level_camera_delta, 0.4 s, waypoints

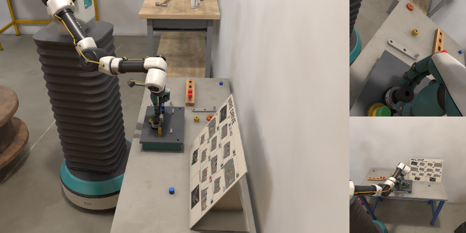R -79 788 1207, 0 100 0, 10 0 99, 23, tips 14 27 125, 24 64 126, 7 65 125, -10 40 66, -21 39 60. Base. Camera 1696, 0 57 82, 100 0 0

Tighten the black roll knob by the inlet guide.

R499500500499588500482t503518494i499491497m500493496r500500495l501500497
